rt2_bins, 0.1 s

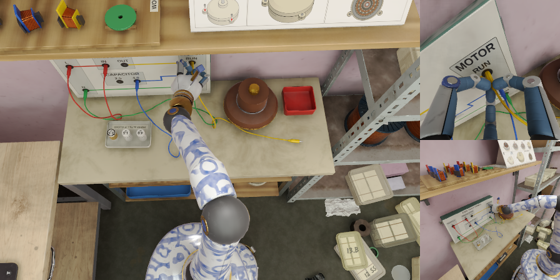R 661 -33 207, 88 -23 -41, -47 -43 -77, 5, tips 0 -7 129, 10 8 130, -10 7 131. Base. Camera 56 -16 1129, 36 -4 -93, -13 -99 -1

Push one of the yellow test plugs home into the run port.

0 124 129 128 128 128 128 255 128 128 128 128 128 128 128 128 128 128 128 128
